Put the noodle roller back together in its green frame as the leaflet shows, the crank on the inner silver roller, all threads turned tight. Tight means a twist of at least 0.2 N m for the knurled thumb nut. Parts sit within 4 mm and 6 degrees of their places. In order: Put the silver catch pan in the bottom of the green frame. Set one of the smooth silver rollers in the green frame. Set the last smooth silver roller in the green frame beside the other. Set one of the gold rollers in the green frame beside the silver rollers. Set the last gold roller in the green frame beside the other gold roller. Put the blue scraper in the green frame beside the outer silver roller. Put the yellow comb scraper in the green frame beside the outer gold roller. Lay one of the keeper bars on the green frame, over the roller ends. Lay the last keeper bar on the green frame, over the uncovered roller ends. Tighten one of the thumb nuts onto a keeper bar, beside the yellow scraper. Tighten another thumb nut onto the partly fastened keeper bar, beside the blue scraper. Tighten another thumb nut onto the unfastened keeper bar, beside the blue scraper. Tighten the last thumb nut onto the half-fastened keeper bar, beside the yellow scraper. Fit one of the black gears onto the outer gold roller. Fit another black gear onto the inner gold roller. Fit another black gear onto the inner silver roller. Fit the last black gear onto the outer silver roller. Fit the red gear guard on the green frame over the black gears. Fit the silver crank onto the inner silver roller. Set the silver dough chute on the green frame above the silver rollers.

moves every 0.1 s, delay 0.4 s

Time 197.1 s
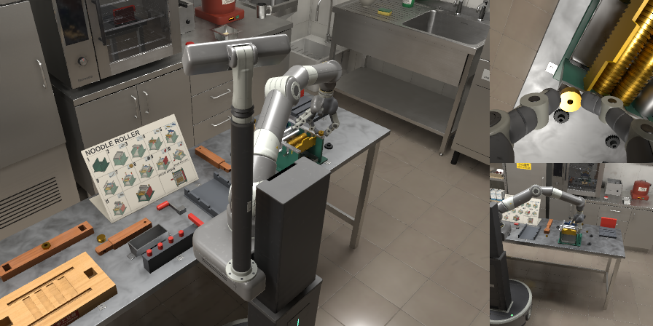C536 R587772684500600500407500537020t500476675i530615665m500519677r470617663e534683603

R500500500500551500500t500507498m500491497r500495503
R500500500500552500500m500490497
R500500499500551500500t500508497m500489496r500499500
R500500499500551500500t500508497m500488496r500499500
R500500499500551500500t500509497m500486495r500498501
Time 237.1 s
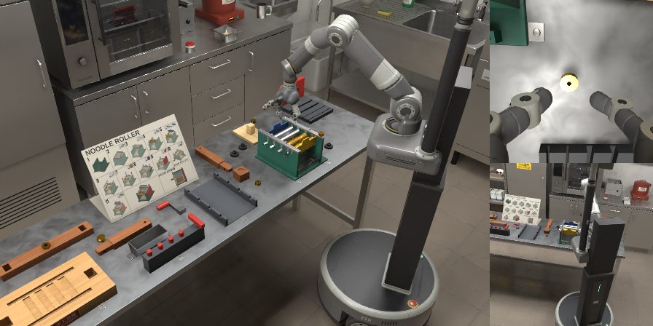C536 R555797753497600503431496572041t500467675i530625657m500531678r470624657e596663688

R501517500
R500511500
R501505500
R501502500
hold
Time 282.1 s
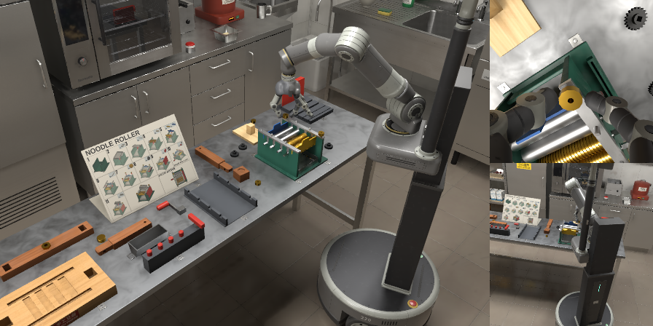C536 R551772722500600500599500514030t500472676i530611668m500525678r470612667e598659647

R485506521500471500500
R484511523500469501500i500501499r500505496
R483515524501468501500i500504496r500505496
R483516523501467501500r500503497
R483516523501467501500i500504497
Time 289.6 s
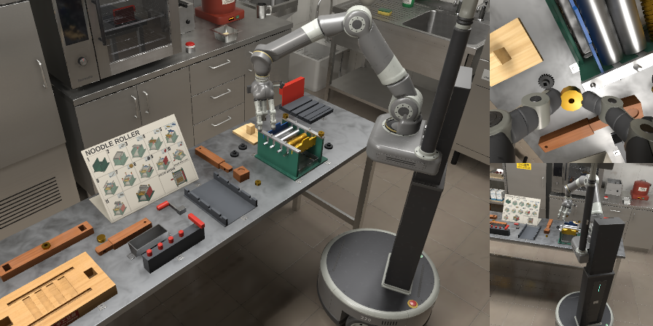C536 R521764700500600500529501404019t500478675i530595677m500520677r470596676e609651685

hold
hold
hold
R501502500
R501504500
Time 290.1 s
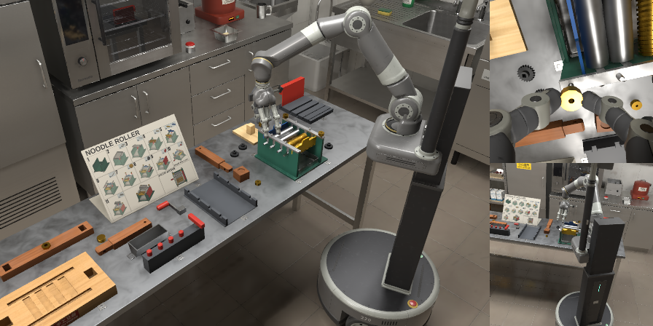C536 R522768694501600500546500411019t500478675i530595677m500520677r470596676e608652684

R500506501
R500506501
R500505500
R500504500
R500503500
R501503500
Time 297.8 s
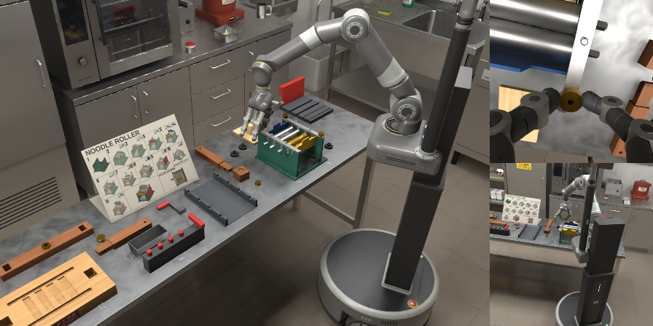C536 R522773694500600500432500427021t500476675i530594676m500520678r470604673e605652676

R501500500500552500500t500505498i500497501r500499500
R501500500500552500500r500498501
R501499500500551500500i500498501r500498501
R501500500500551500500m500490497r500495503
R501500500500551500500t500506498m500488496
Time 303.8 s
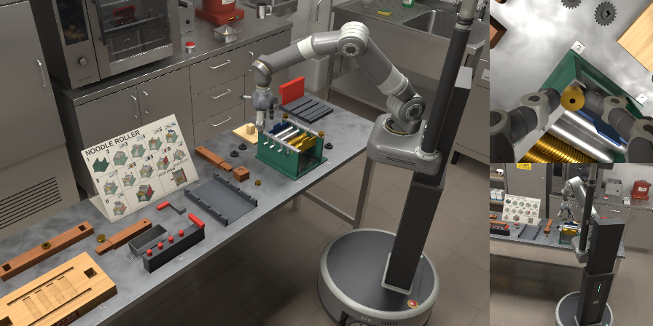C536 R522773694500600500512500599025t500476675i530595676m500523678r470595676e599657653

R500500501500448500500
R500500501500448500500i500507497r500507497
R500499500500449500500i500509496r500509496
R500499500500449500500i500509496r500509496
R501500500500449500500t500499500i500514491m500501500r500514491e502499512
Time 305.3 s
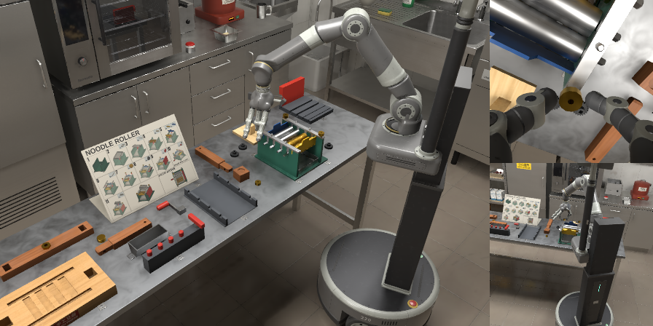C536 R522772694500600500472500404030t500472675i530624658m500526678r470623659e605652679

R500500500500490500500t500509497i500500499m500485495r500499500
Rt500516494i500496503m500475489r500495504
Ri500493506r500492506
R500499500500504500500i500494505m500479492r500493505
R500499500500522500500t500513496i500495503m500481493r500496503
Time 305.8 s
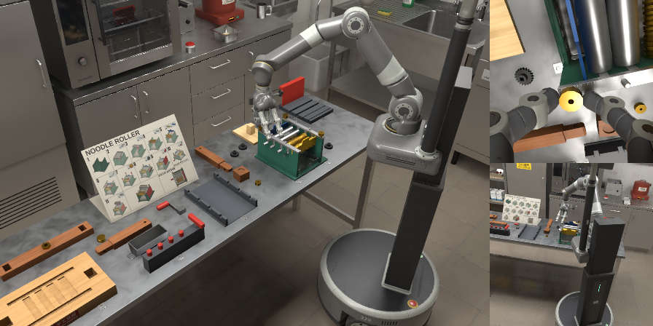C536 R522772694500600500546500411024t500475676i530621660m500522678r470622659e607653685

R500499500500542500500t500512496i500495503m500483493r500499501
R500499500500551500500t500511497m500483494
R500499500500552500500t500510497i500501499m500485495r500501499
R501499500500552500500t500509497m500486495
R501500500500552500500m500487495
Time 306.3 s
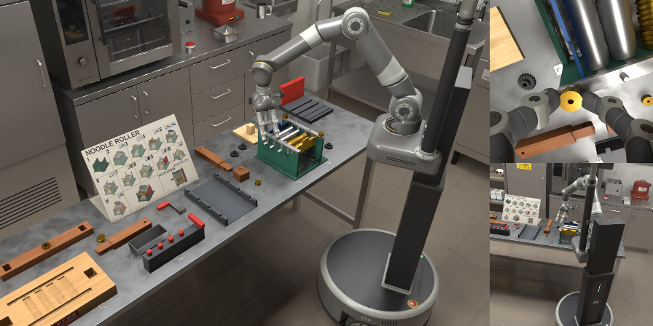C536 R522773694500600500524500403020t500477675i530609669m500520677r470607671e606653684

R501500500500551500500t500507498m500488496r500497502
R501500500500551500500m500489497r500495503
R501500500500552499500t500506498m500490497
R501500500500551499500m500491497r500498501
R501500500500551500500t500505499m500491497r500498501e496502482
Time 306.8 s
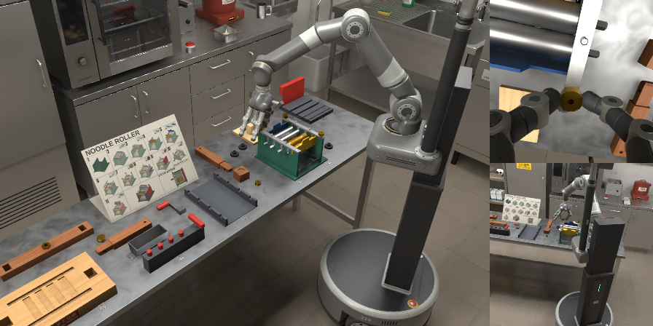C536 R522773694500600500432500427020t500476675i530603674m500520677r470608670e605652677

R501500500500552500500t500504499m500492498r500498501
R501500499500552500500
R501500500500551500500t500503499i500506496m500493498
R501500500500551500500i500507495m500494498
R500500499500552500500t500502499i500509494r500501499
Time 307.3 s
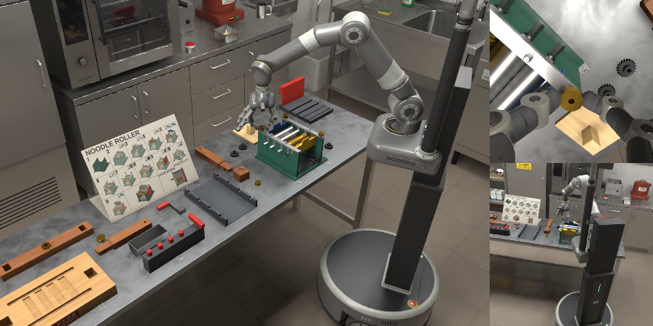C536 R522773694500600500401500517021t500477675i530603674m500521678r470603673e603653668

R501500500500551499500i500509494m500495498r500503498
R501500500500551499500t500501500i500506496m500496499r500502498
R500500499500551500500t500501500i500500501m500499500r500500501
R501500499500544500500t500499500i500496502m500501500r500498501
R501500500500508500500t500498500m500502500
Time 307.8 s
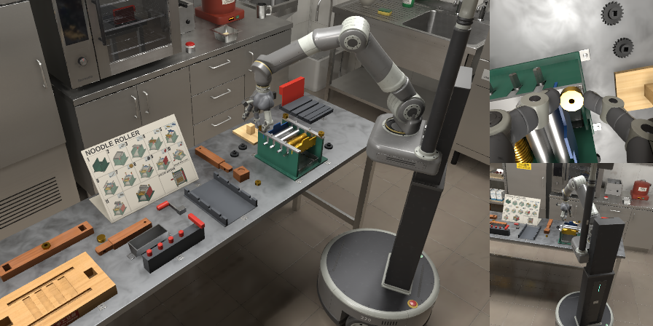C536 R522772694500600500461500592022t500476676i530605672m500522678r470602673e601654660

R500500500500468500500t500496500i500499501m500503500r500498501
R500500500500450500500t500497500i500501500e504494513
R500499500500448501500i500502499r500503498
R500500500500448500500i500510493r500512492
R500500501500448500500i500508494r500513491
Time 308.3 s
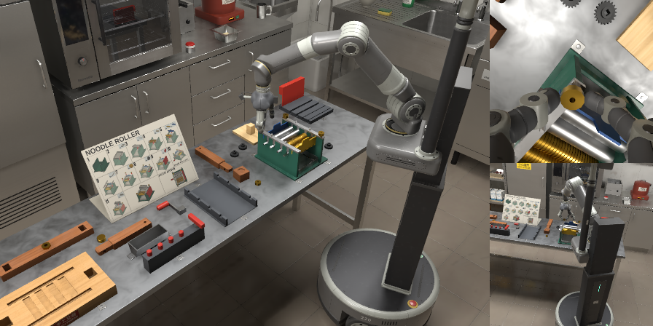C536 R522773694500600500513500599026t500475676i530604673m500524678r470601674e599657654

R500500501500449500500r500514490
R500499501500449500500i500511491r500511492
R500499500500449500500t500499500i500511492r500509493
R500500500500449500500
R501500500500448500500i500506495r500502498
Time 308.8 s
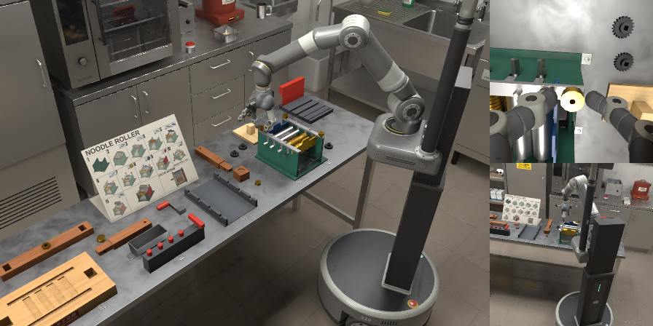C536 R522773694500600500423500564030t500472676i530610669m500526679r470613666e601654662

R500500500499449500500i500505496r500503497
R500500500500449500500i500505496
R500500501500449500500r500504496
R500500500500449500500i500505496e502501511
R500500500500449500500i500504496r500504496
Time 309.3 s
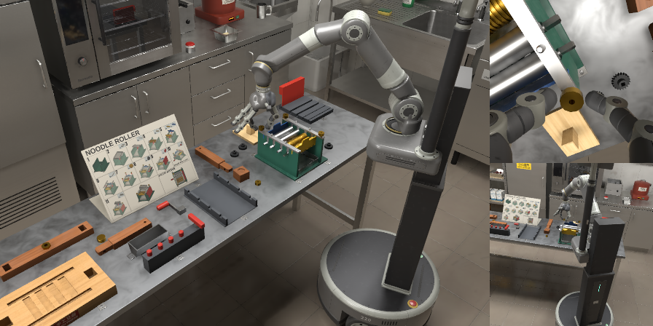C536 R522772694500600500408500462031t500472676i530617664m500526679r470621660e604652673

R500500500500449500500r500503497
R500500501500449500500t500504500m500495499
R500500501500448500500t500503499i500501500m500494498r500503497
R500500500500452500500t500510497i500495504m500483494r500501499
R500500500500471500500t500502499i500499500m500497499r500504496
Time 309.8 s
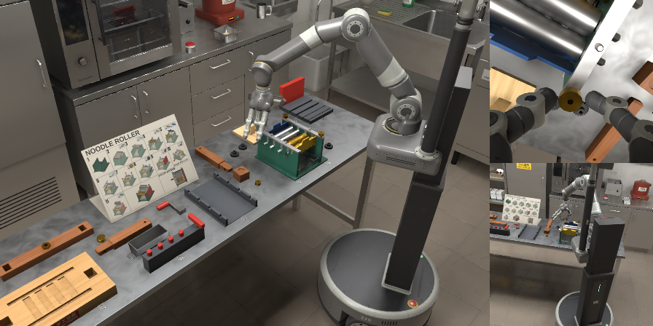C536 R522773694500600500472500404031t500472676i530623658m500526679r470621660e605652678

R500500500500491500500t500509498i500497502m500487496r500502498
R500499500500499500500t500515495i500499501m500477491r500498501
Rt500518493i500496503m500472488r500495504
R500500500500504500500t500517494i500495504m500475489r500494505
R500500500500522500500t500516495i500494505m500477491r500496503
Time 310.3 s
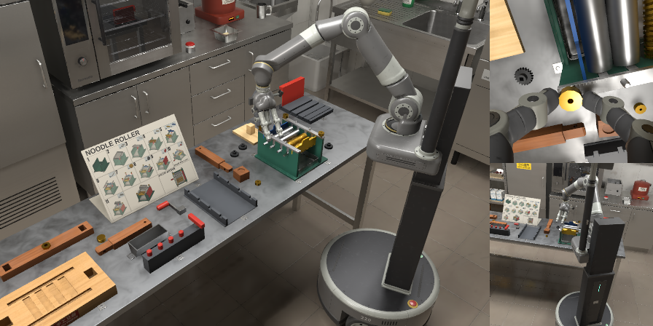C536 R522773694500600500546500411023t500475675i530619662m500521677r470620662e607653685

R501499500500542500500t500514495i500493505m500478491r500497502
R501500500500551500500i500496503m500479492r500497502
R501500500500552500500t500512496i500496503m500481493e496499484
R501499500500552500500t500511496i500498501m500482493r500498501
R500500500500551500500m500483494r500498501
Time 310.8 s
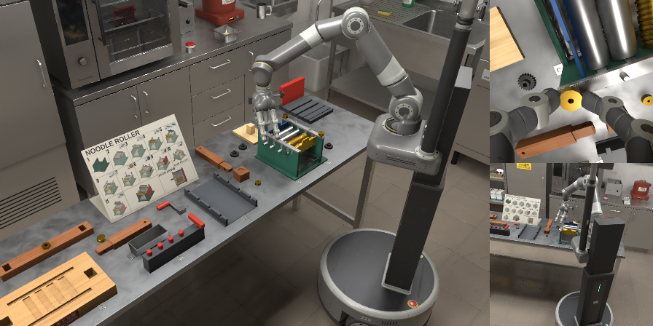C536 R522773694500600500524500403020t500476675i530612668m500520677r470611668e606653684

R500500500500551500500t500510497m500484494r500497502
R501499500500551500500t500509497i500497501m500485495r500496502
R501500500500551500500i500496502
R501500500500552499500i500495503r500498501
R501500500500552499500t500508497i500494503m500486495r500497502
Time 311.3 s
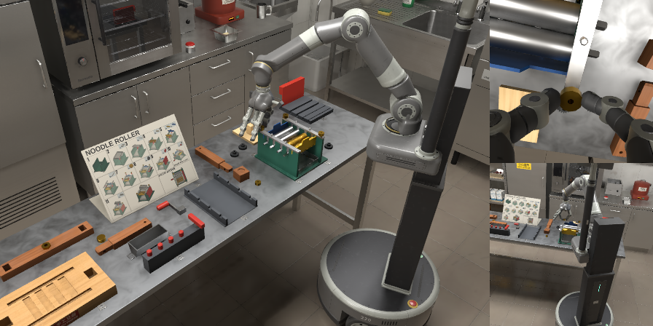C536 R522773694500600500432500427020t500476675i530607671m500520677r470607671e605652677

R501500500500551500500t500507498r500496502e496502482
R501500500500551500500i500497501m500487496r500497501
R501500500500552500500i500497501
R501500500500552500500t500506498i500497501m500488496r500498501
R502500500500551499500i500497501r500496502
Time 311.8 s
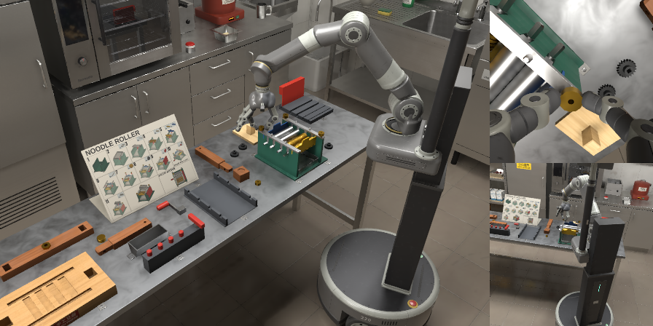C536 R522773694500600500404500527021t500477675i530599675m500521677r470602674e603653667

R501500500500551499500t500505498i500498501m500489496
R501500499500552500500t500504499m500492498r500498501
R501500499500551500500t500501499i500501500m500497499r500501499
R501500499500544500500t500499500m500501500r500503499
R500500499500508500500t500498500m500502500
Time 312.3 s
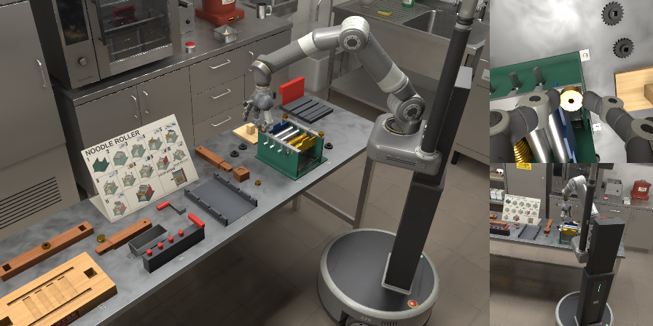C536 R522773694500600500460500592021t500477675i530595676m500521678r470598675e601655660

R500500499500468500500t500497500m500503500
R500499500500450500500
R500499500500448500500
R500500500500448500500
R500500501500448500500e503497513
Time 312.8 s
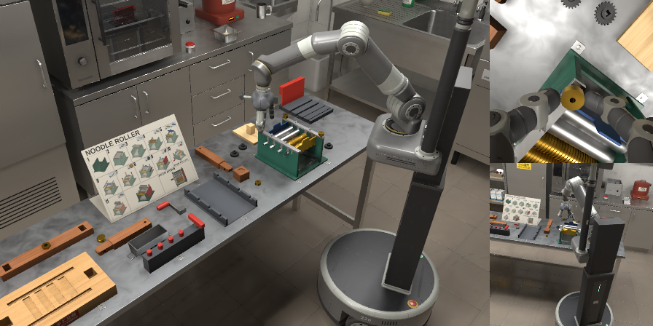C536 R522773694500600500513500599025t500475675i530596676m500523678r470600675e599657654

R500500501500449500500
R500500500500448500500i500506496m500501500r500506497
R500500501500449500500i500512494r500510494
R501499501500449500500t500499500i500517490r500512492
R500499500500448500500i500516490r500510493
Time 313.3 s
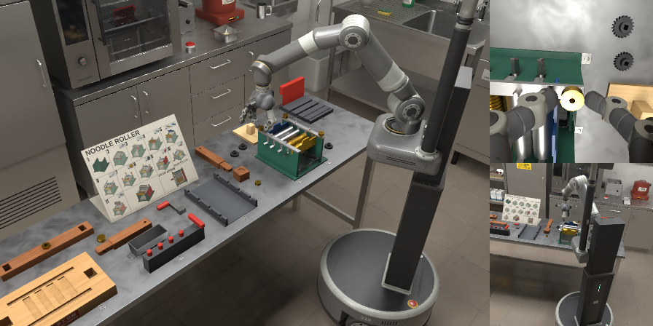C536 R522773694500600500423500564028t500473675i530596676m500525678r470600675e602654662

R500500500500448500500t500499501i500513490r500512491
R500500500500449500500i500511491r500512490
R500500500500449500500i500508493r500510492
R500500500500449500500
R500500500500449500500i500503498
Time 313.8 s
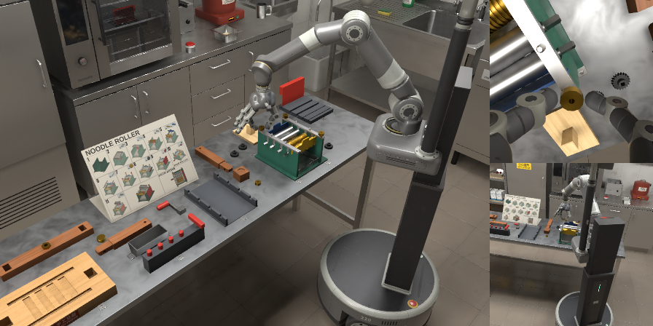C536 R522772694500600500404500471030t500473675i530614665m500526678r470613667e604652671

R500500500500449500500
R500500501500449500500t500505500m500496500
R500500500500449500500t500504499i500499501m500495499e501502511
R500500500500453500500t500511497i500496503m500484495r500497502
R500500500500471500500t500503499i500499500m500497499r500500499
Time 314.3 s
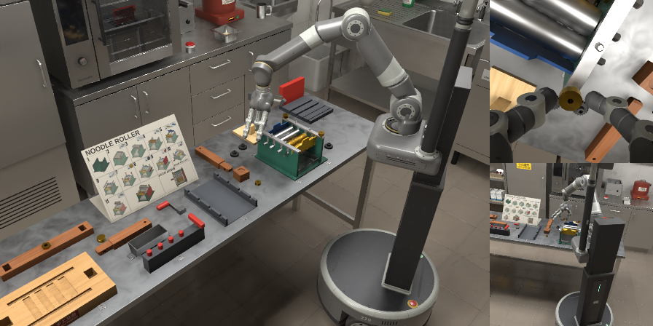C536 R522772694500600500472500404030t500472676i530625657m500526678r470625657e606652679

R501500500500490499500t500508498i500498502m500490497r500498502
Rt500513496i500492506m500483494r500492506
R500500500500501500500i500492506r500492506
Rt500512496i500492506m500484494r500492506
R500500500500504500500t500509497i500492505m500488496r500492505
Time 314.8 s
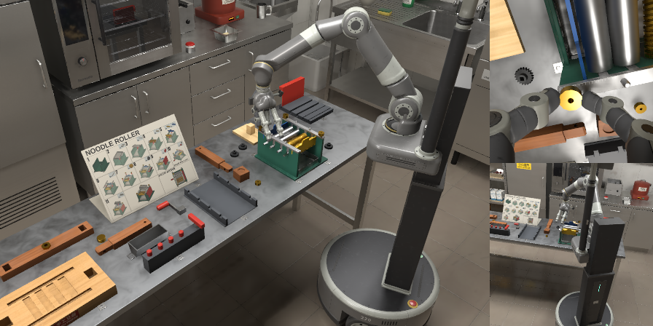C536 R522772694500600500546500411022t500476676i530622659m500521677r470622659e607653685

R500500500500522500500t500508498i500492505m500490497r500492505
R500500500500542500500t500507498i500492505m500491497r500492505
R500500499500551500500t500506498i500492505m500491497r500492505
R500500500500552500500i500492505m500493498r500492504
R501500500500551500500t500505498i500492504m500494498r500492504
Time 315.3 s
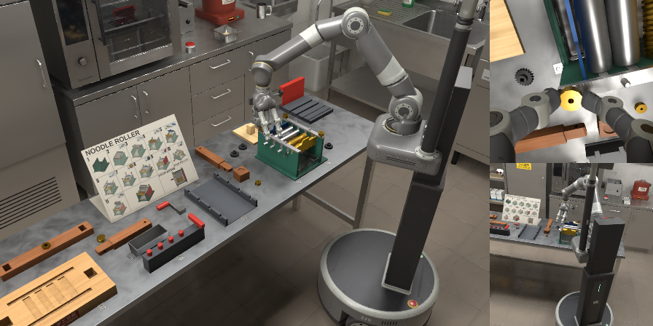C536 R522773694500600500540500408020t500477675i530611667m500520677r470612667e606653685

R501500500500551500500i500493504r500493504
R500500500500551500500i500496502r500496502e496500483
R500500500500552500500m500493498r500498501
R500500499500552500500t500506498m500491497r500499501
R501500500500551500500i500499501m500490497r500499501
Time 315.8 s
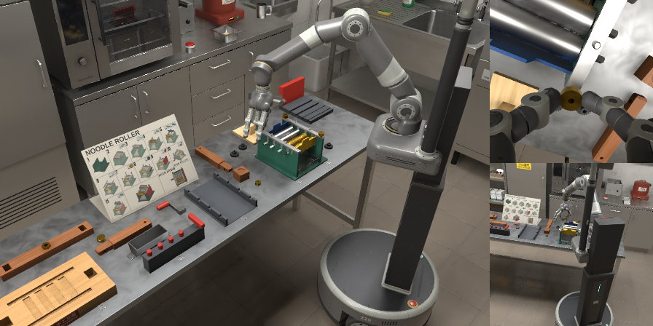C536 R522772694500600500448500415021t500477676i530600674m500521677r470600673e605652679

R501500500500551500500i500498501r500498501
R500500500500551499500
R500500500500551499500
R501500500500552500500
R501500500500552500500
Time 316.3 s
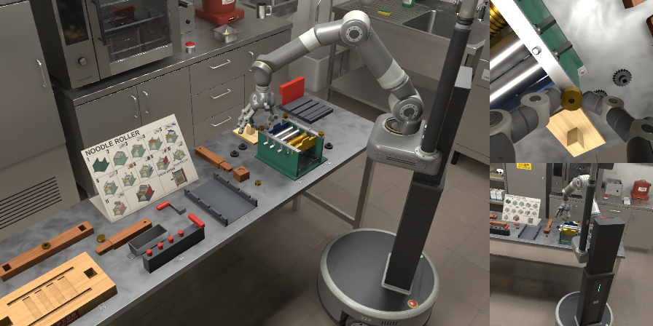C536 R522773694500600500400500497021t500477675i530597676m500521677r470597676e604652670

R501500500500551500500
R501500500500551500500
R501500500500552500500t500504499m500494498e494506479
R501500500500552499500t500501500m500498500
R500500499500544499500t500499500m500501500
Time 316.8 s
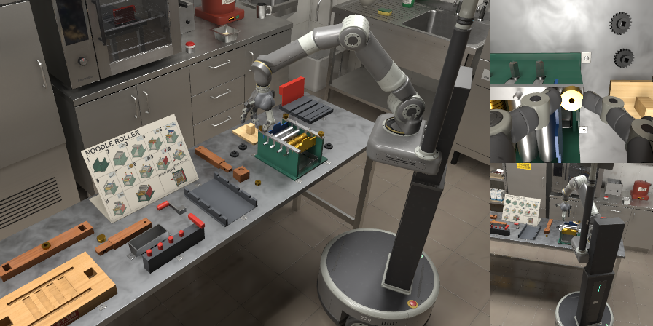C536 R522773694500600500443500582021t500477675i530595676m500521677r470595676e601654663

R501500500500507500500t500498500m500502500
R501500500500468501500t500497500m500503500
R500500500500451500500
R500499500500448500500m500501500
R499500500500448500500t500498500i500509496r500508496
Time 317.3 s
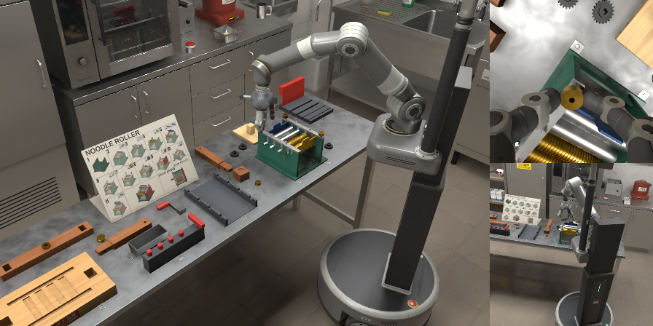C536 R522773694500600500525500597023t500476676i530595676m500523678r470595676e599657653

R500499500500448500500
R500499501500448500500i500516491m500501500r500515492
R501500501500449500500i500515491r500516490
R500500500500449500500i500514490r500516490
R500500500499449500500i500512491r500513490
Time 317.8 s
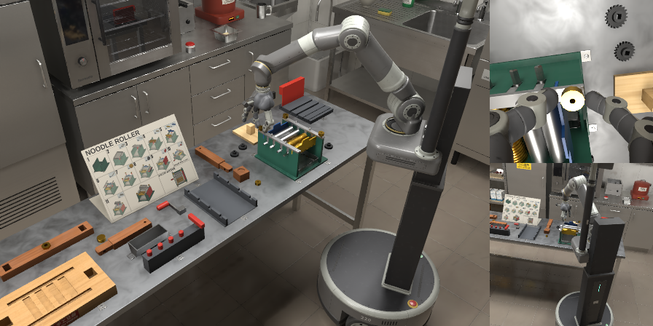C536 R522773694500600500438500578028t500473676i530599675m500525678r470598674e601654661

R500500500499449500500i500509492r500509493
R500500500500448500500i500507494r500504496
R500500500500449500500r500505496e503500510
R500500500500449500500i500505496r500505496
R500500500500449500500
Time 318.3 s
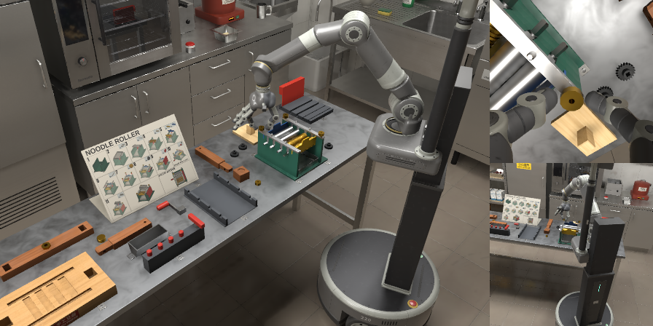C536 R522773694500600500402500481030t500472676i530622660m500526678r470620661e604652672

R501500501500449500500i500503497
R501500501500449500500r500501499
R500500500500449500500t500504500m500496500
R500500500500448500500t500503499i500499501m500495499r500499501
R500500500500452500500t500510497i500494505m500484495r500496504
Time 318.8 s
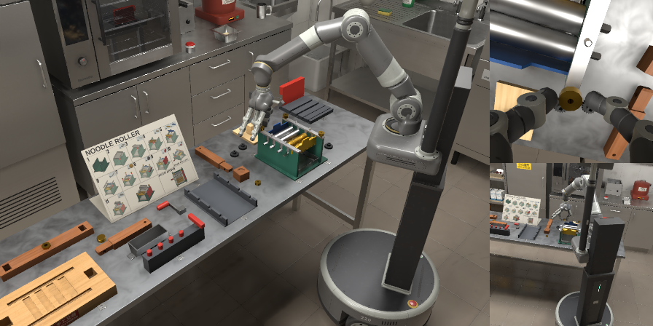C536 R522773694500600500454500411030t500472676i530625657m500526678r470624657e605652677

R500500500500471500500t500502499i500499500m500497499r500499500
R499500500500491500500t500509497i500496503m500489496r500498502
Rt500515495i500493505m500480492r500496504
Rt500517494m500476490r500493505
R500499499500504500500i500492506r500491507
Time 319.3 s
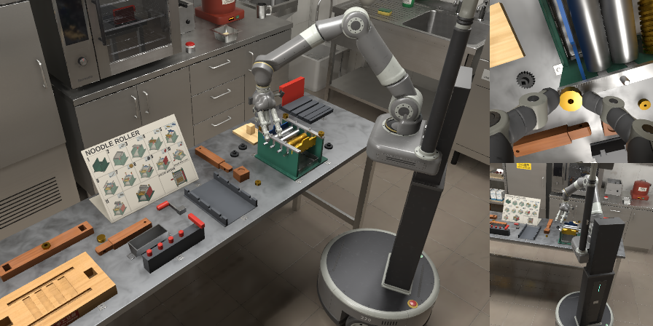C536 R522773694500600500543500410022t500475675i530622659m500521677r470623658e607653685

R500499499500522500500t500514495i500492505m500478492r500492506
R500499499500542500500t500513495i500492505m500480492r500492505
R500499499500550500500t500512496i500492505m500481493
R500500499500551500500i500493504m500483494r500495503
R500499499500552500500t500511496i500493504m500484494r500493504e496499483
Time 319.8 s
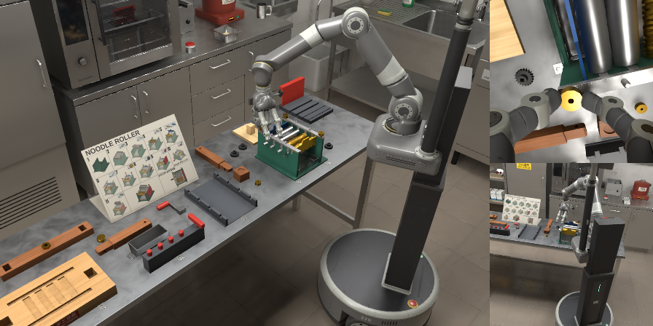C536 R522773694500600500540500408020t500477675i530614665m500520677r470614666e607653685

R500499499500552500500i500493504m500485495r500493504
R500500499500551500500t500510497m500486495
R500500500500551500500i500495503r500496502
R500500500500552500500t500509497i500495503m500487495r500497501
R501500500500552500500
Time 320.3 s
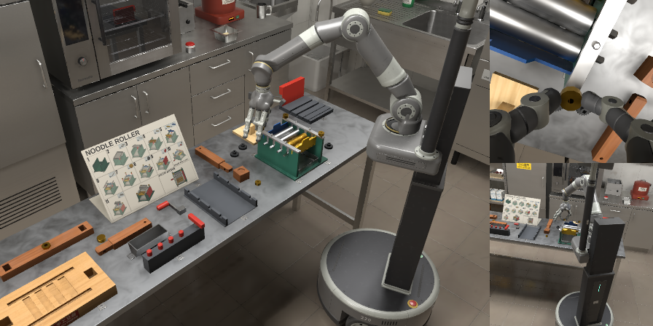C536 R522773694500600500448500415020t500476675i530602672m500520677r470603673e605652678

R501500500500551500500m500488496r500497501
R501500500500551499500r500497501
R501499500500552499500
R501500500500552500500t500508498
R501500500500551500500e496503481
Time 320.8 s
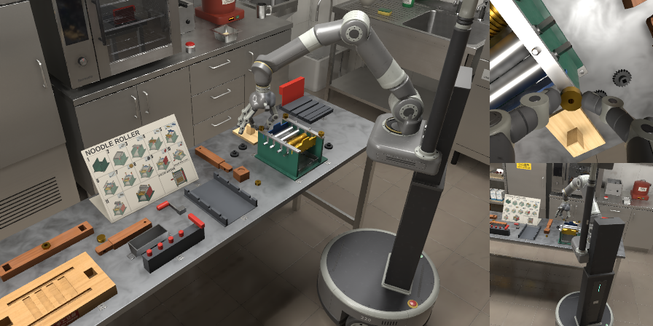C536 R522773694500600500400500498021t500476675i530595676m500521677r470597675e604652671

R501499500500551500500t500507498m500488496
R501500500500552500500m500489496
R501500500500552500500t500505498m500492497
R501500500500551499500t500502499m500497499
R501500500500544499500t500499500m500501500
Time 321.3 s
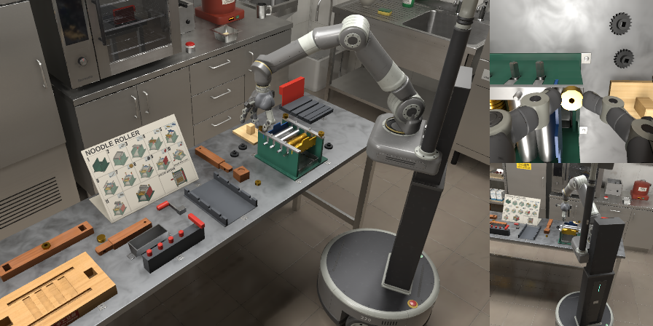C536 R522773694500600500443500582021t500477676i530595676m500521678r470595676e601654662

R501500500500508500500t500498500m500501500
R500500500500468500500t500497500m500502500
R500500501500450500500
R500499500500448500500
R501499500500448500500t500498500i500512494m500501500r500512494
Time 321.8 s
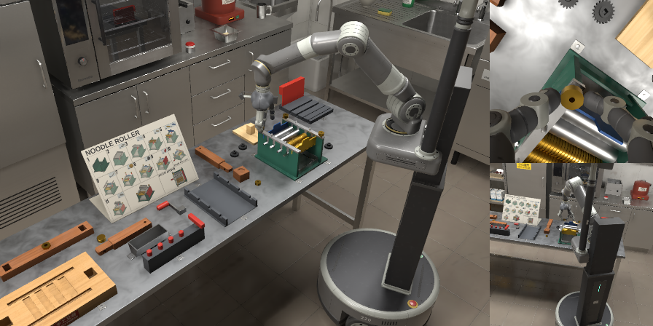C536 R522773694500600499525500597024t500476676i530595676m500523678r470595676e599657653

R500499500500448501500i500517491r500520489
R500500500500448500500i500517490r500519489
R500500500500449500500i500514490r500515490
R500500500500449500500i500512491r500510492
R501500501500449500500i500510492r500508493e503499512
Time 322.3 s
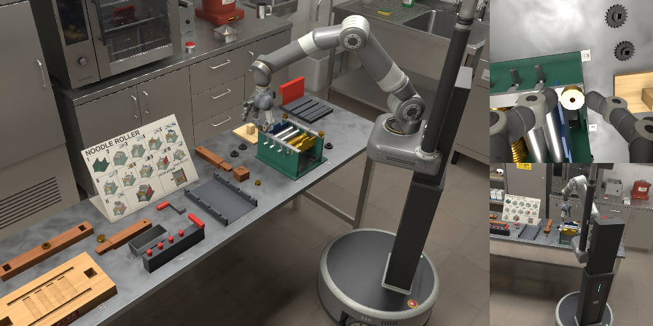C536 R522772694500600500438500578029t500473676i530600674m500525678r470600674e601654661

R500500501500449500500i500507494m500501500r500506495
R500500500500449500500
R500500500500449500500i500503498
R500500500500449500500
R500500500500449500500
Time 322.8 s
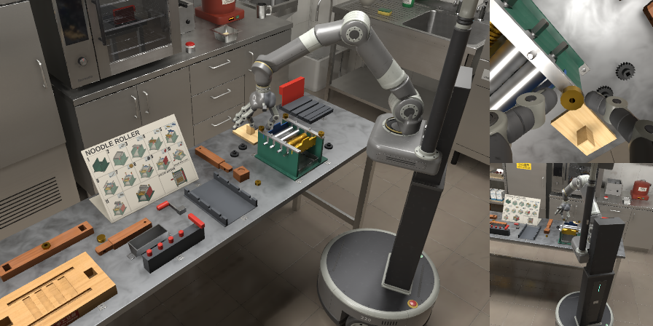C536 R522773694500600500400500491030t500472676i530621660m500525678r470621660e603652670

R500500500500449500500
R500500501500449500500
R500500500500448500500t500504500m500496500
R500500500500448500500t500503499i500499501m500495499
R500500500500453499500t500510497i500496503m500484495r500496503
